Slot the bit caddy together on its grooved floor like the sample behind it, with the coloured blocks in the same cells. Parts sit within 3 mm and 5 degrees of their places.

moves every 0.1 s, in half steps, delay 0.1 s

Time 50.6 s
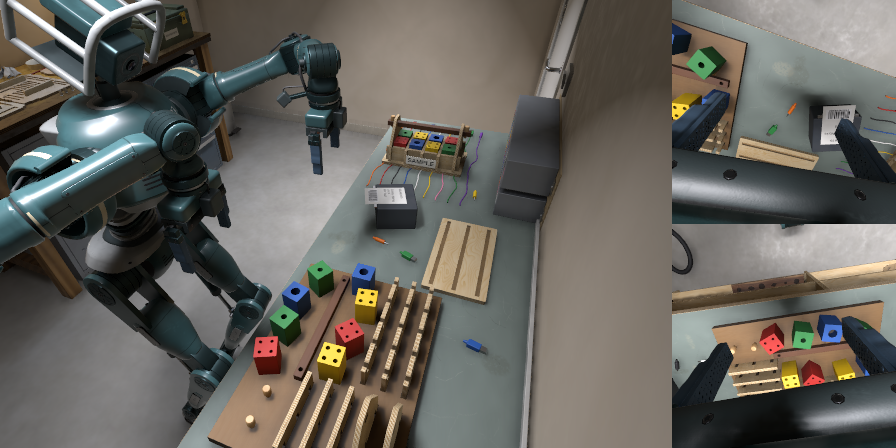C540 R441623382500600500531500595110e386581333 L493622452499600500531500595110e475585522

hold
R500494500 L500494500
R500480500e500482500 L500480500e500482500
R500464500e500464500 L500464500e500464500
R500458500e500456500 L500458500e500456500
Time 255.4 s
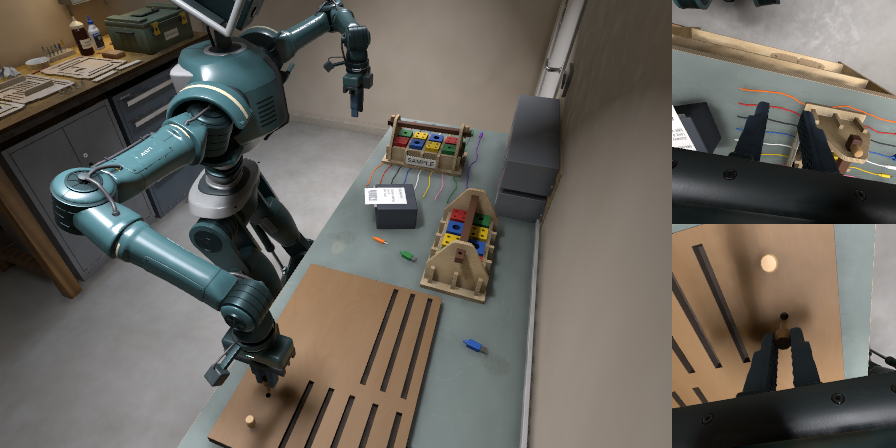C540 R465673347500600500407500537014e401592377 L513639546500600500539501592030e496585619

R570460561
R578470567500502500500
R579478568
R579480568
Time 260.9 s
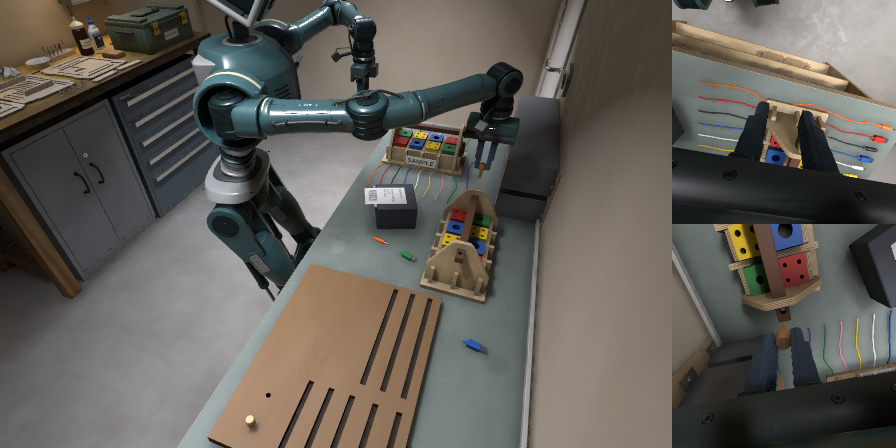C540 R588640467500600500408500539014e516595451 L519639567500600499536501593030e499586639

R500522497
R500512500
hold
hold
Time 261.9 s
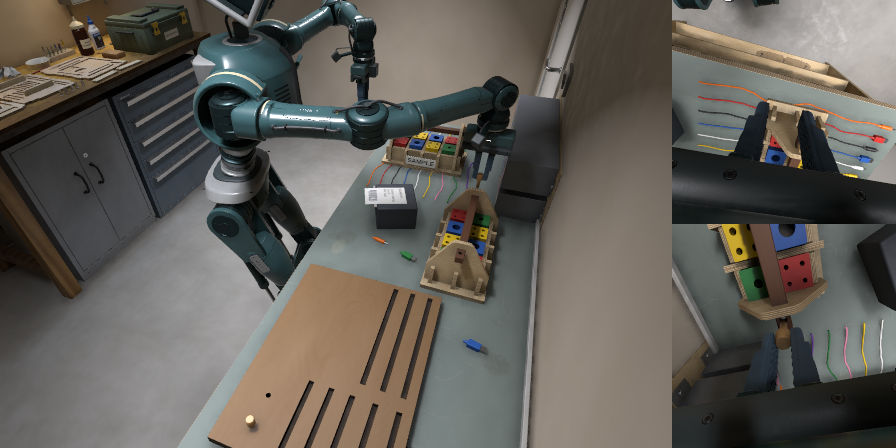C540 R588647466501600500408501539014e515599448 L519639567500600499536501593030e499586639

R500514500
R500510500
R500510500
R500512500
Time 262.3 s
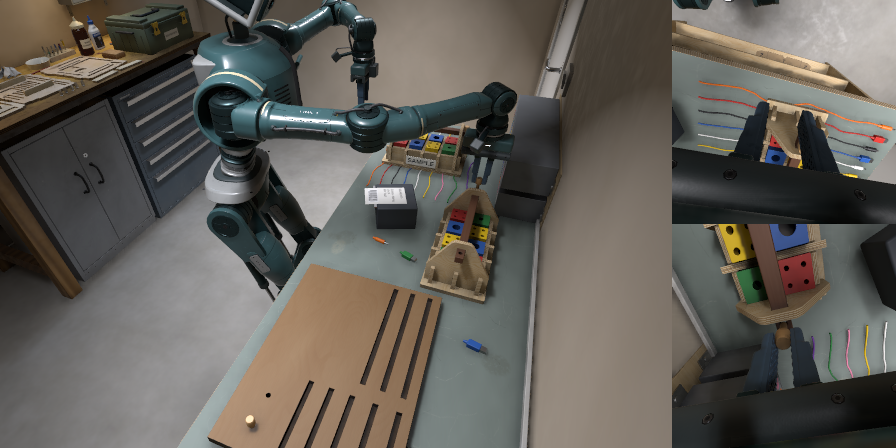C540 R588650466501600500408501539014e515600448 L519639567500600499536501593030e499586639

hold
hold
hold
R500516500
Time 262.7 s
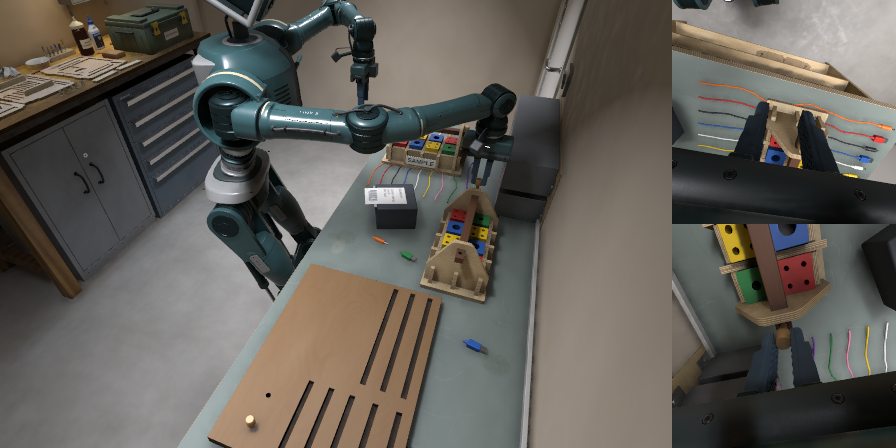C540 R588651466501600500408501539014e515601448 L519639567500600499536501593030e499586639

R500526500
R500532500
R501538499
R501540499
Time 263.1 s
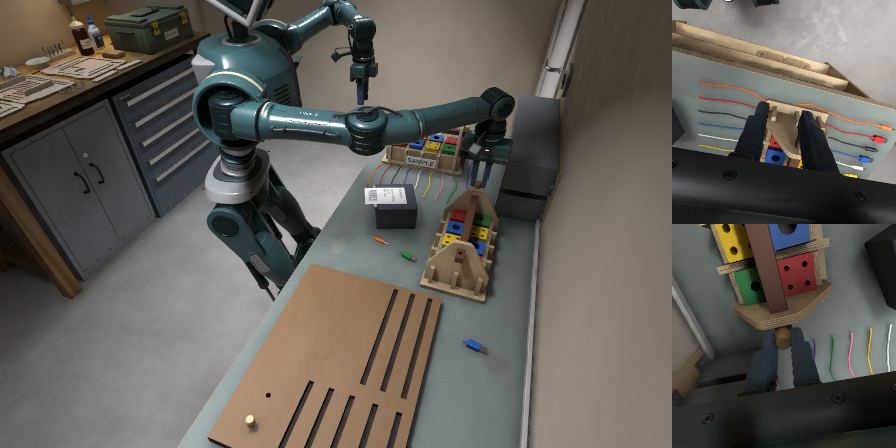C540 R588654466501600500408501539014e515602448 L518639567500600499536501593030e499586639

R499536499
R499528499
hold
hold
hold
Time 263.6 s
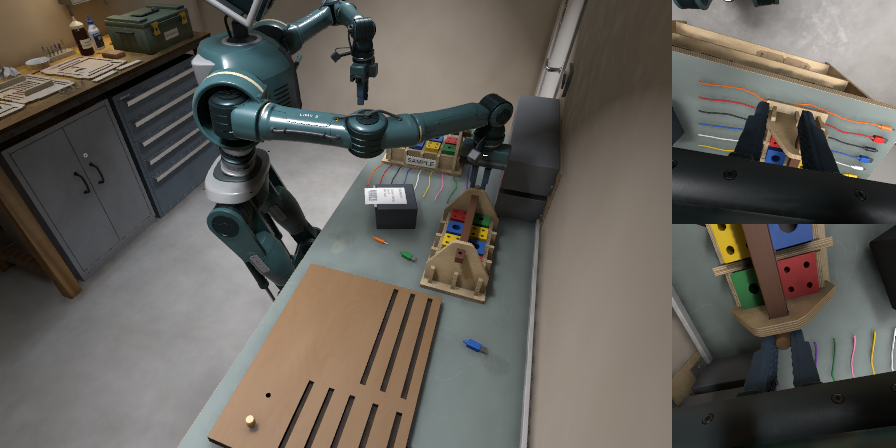C540 R588657466501600500408501539014e515604448 L518639567500600499536501593030e499586639

R500512500
R500506500500500500512
R500504500
hold
hold
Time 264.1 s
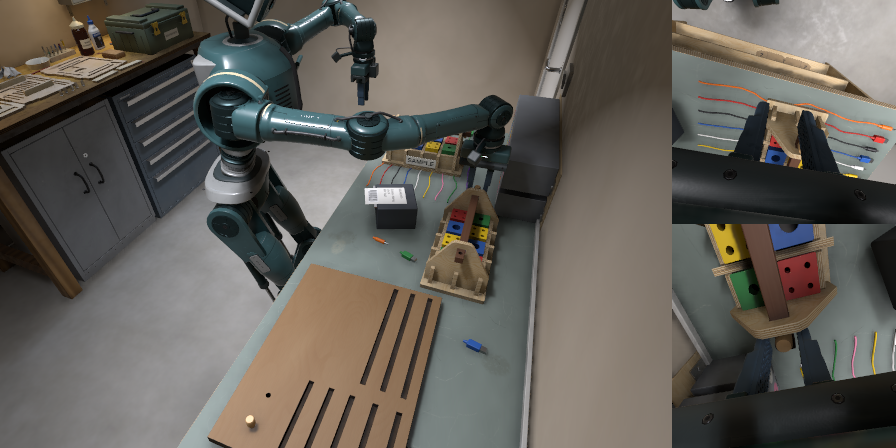C540 R589657466501600500408501539026e515604447 L519639567499600500536501593030e499586639

R500496500
R500486500
R499472499
R493464493
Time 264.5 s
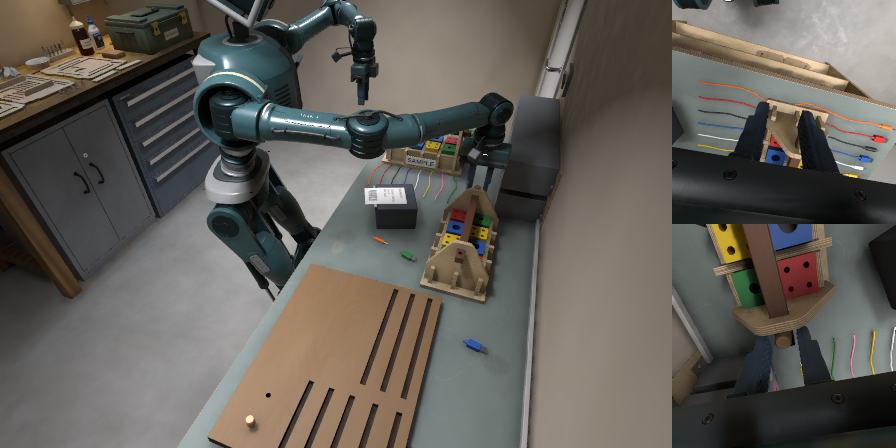C540 R588655466501600500408501539026e515603447 L519639567500600499536501593030e499586639

R485464484
R463476460
R444490440
R431502425500500503500
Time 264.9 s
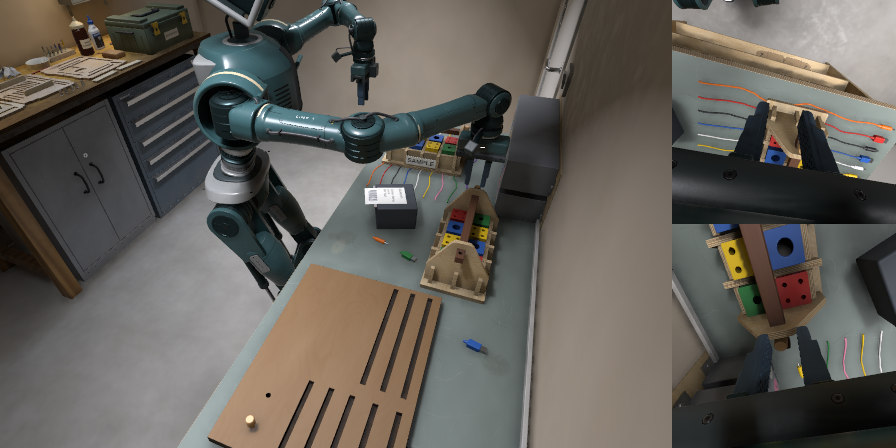C540 R583649460502600499408502539026e512601439 L519639567499600499536501593030e499586639

R427510424
R425514422
R424514421
R424514421
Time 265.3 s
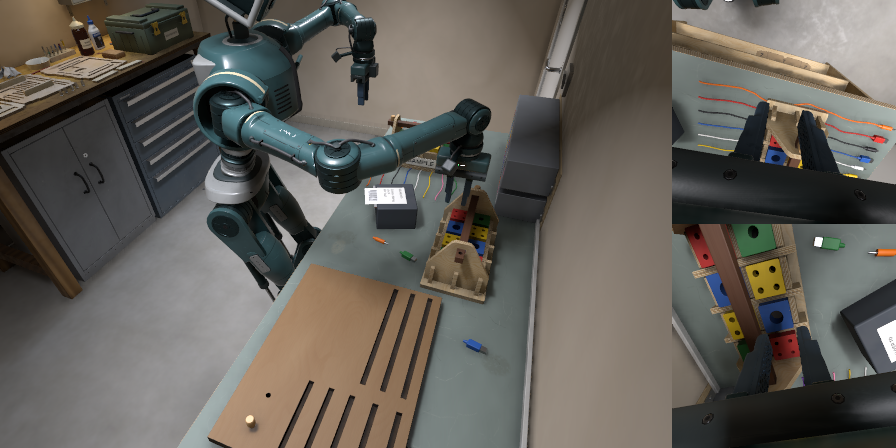C540 R567651444501600500408501539026e500604417 L519639567499600499536501593030e499586639

R425512422
R427514421
R427514421
R427514424
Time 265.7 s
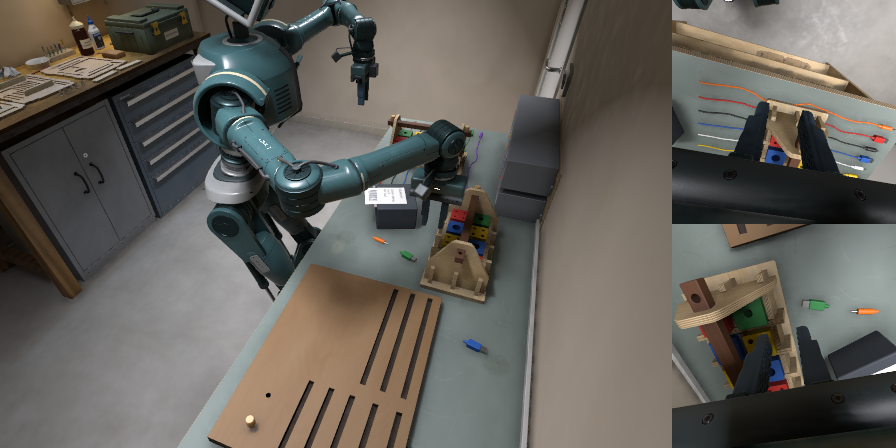C540 R550654427501600500408501539026e482606402 L519639567499600499536501593030e499586639

R425512422500498500500
R427512421
R427512421
R427512424
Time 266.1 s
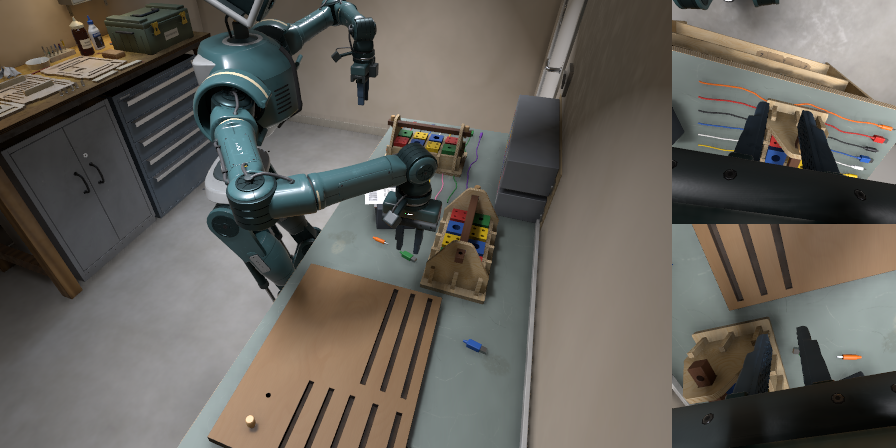C540 R534657410501600500408501538026e463605392 L519639567499600499536501593030e499586639

R425512422
R427512421
R427514421
R427514424
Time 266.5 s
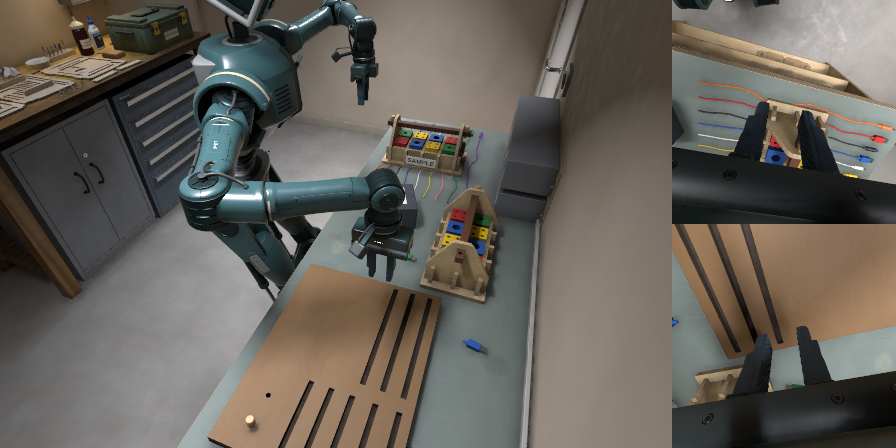C540 R520659395501600500408501538026e444601389 L519639567499600499536501593030e499586639

R427512424
R427512421
R427512421499498501500
R425512422e450488508
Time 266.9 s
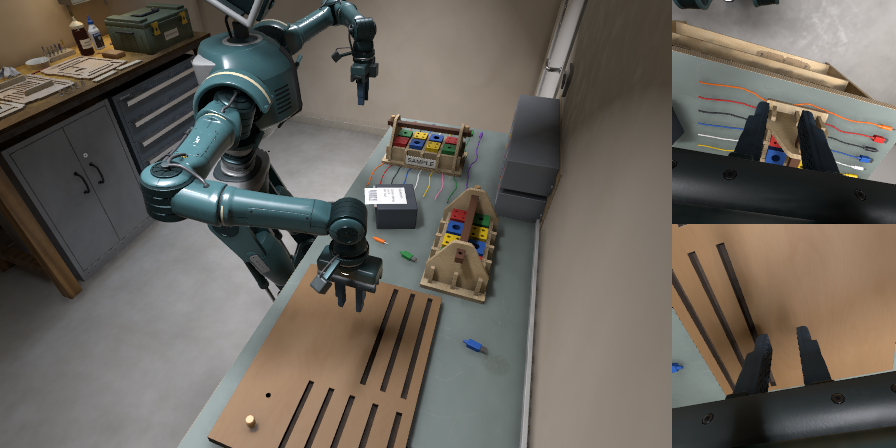C540 R501662376501600500408501538026e429596389 L519639567500600499536501593030e499586639

R427512421
R427512421
R425514422
R428512422
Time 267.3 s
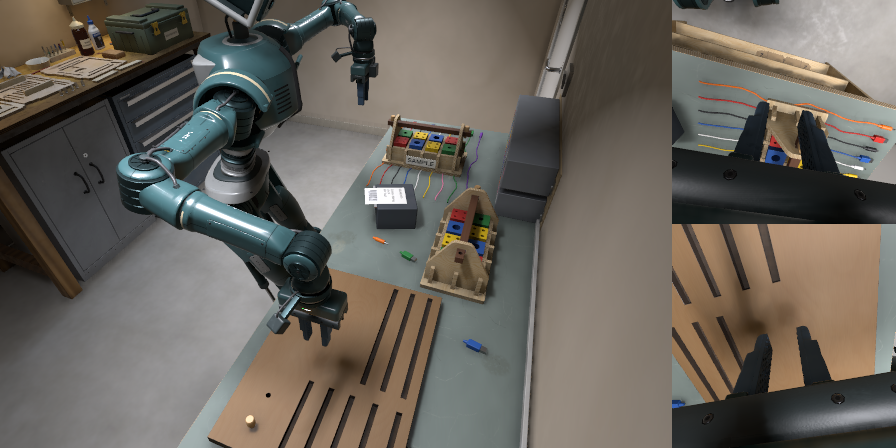C540 R485665359500600500407500537026e420593391 L519639567500600499536501593030e499586639

R428512422
R427512424
R427514424
R432520427e507512496
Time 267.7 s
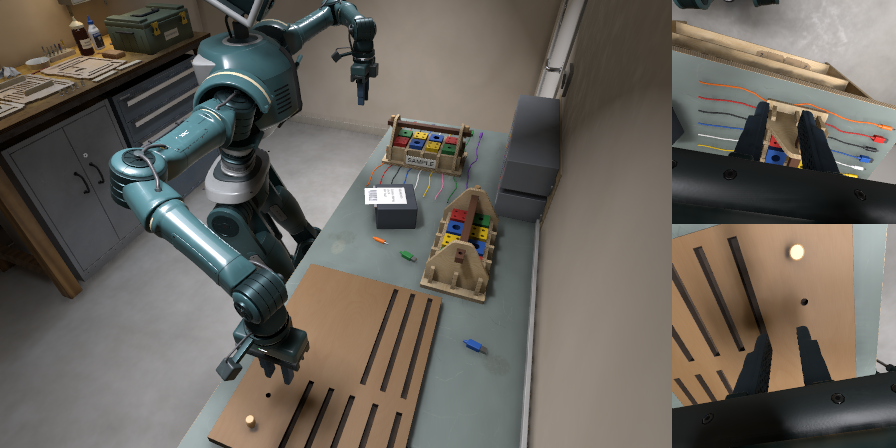C540 R469667342500600500407500538026e416592393 L519639567500600499536501593030e499586639

R440526435e513520493
R459528456e514514495
R480526478
R493516493
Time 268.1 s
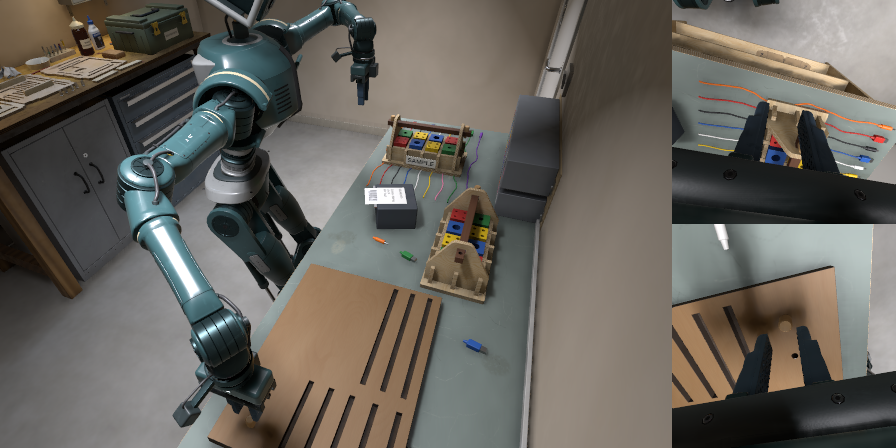C540 R458673331500600500407500537026e418595392 L519639567500600499536501593030e499585639

R499506499
hold
hold
R501510501
R503522500
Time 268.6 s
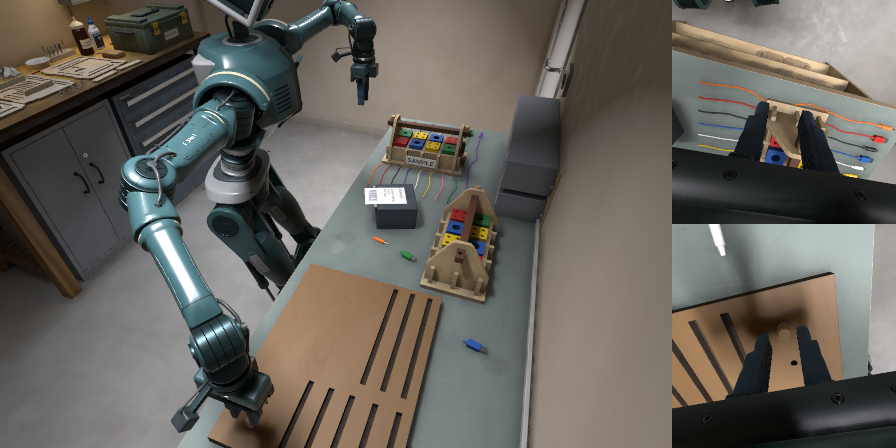C540 R457674330500600499407500537026e419595391 L519639567500600499536501593030e499585639

R501530499
R500530500
R500522500
R500512500
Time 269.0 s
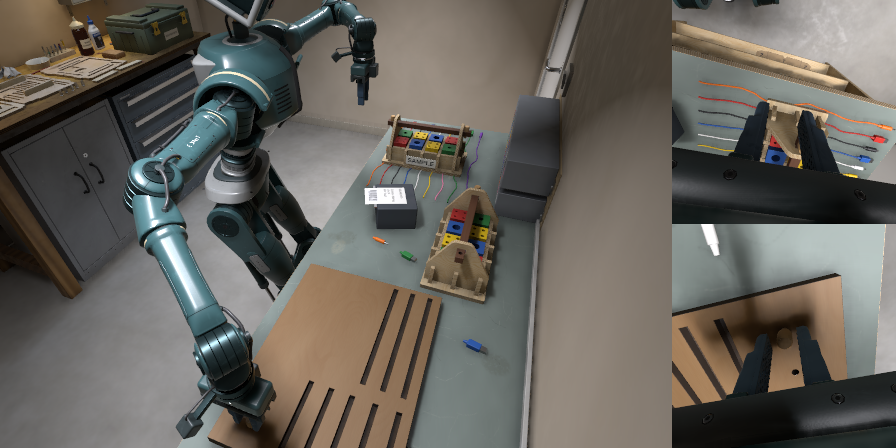C540 R457680330500600499407500537026e422596391 L519639567500600499536501593030e499585639

R500506500
R500502500
hold
R500500500500500500474
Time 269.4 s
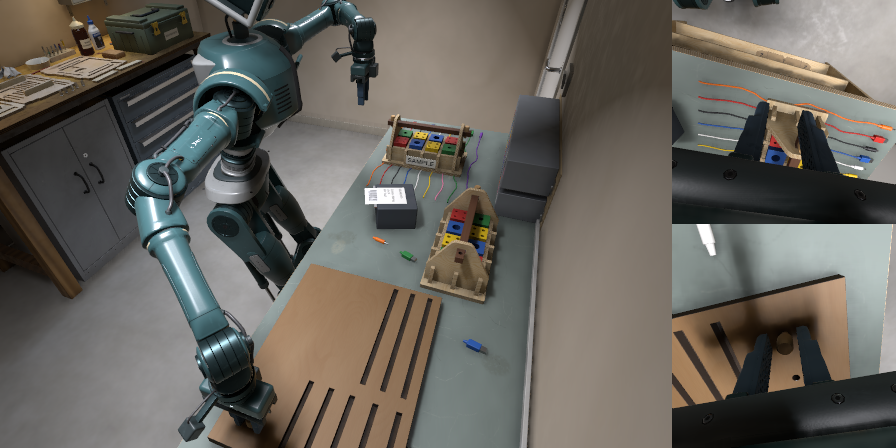C540 R457682330500600499407500537026e423597391 L519639567500600499536501593030e499585639

hold
hold
hold
R500498500
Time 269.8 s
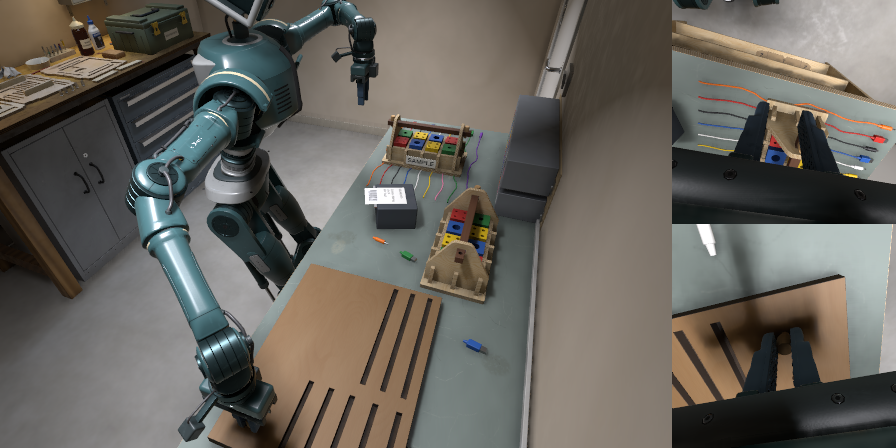C540 R457682330500600499407500537014e423597391 L519639567500600499536501593030e499585639

R500486500
R500472500
R503452503
R511438509
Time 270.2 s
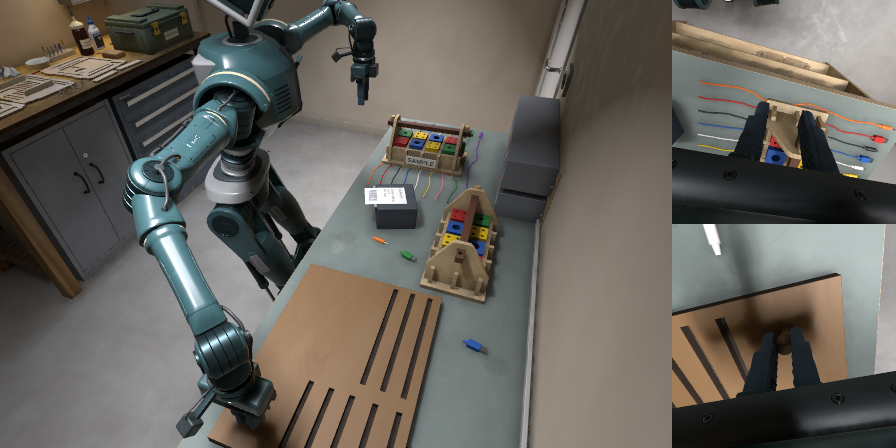C540 R457677330500600499407500537014e421596391 L519639567500600500536501593030e499585639

R530430524
R549432539501500501500
R565444549e494500503
R576456555
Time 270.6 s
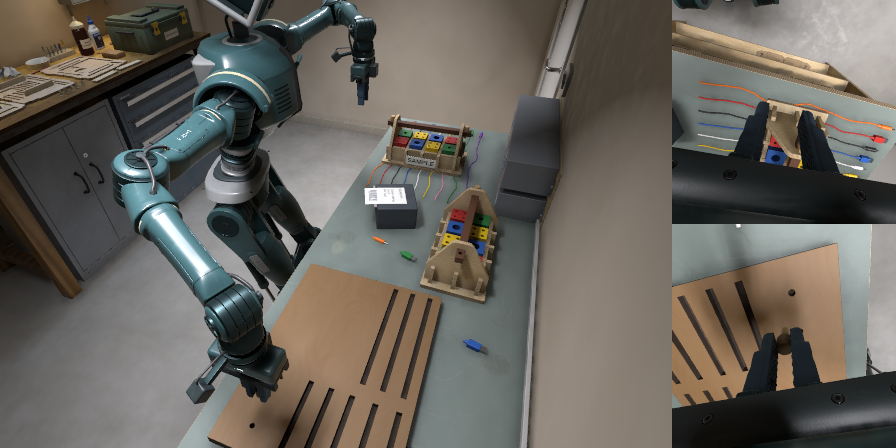C540 R465663336499600499407500538014e417592392 L519639567500600500536501593030e499585639

R583468560
R582478563
R584482564
R585482563
